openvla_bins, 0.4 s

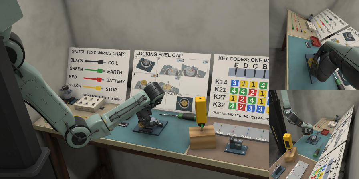R 42 159 1618, 13 85 51, -39 -43 81, 2, tips 22 41 128, 24 70 130, 8 53 79, -13 50 71. Camera 949, -16 -87 -46

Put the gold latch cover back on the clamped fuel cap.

144 109 156 120 84 104 1 128 128 128 128 128 128 128 128 128 128 128 128
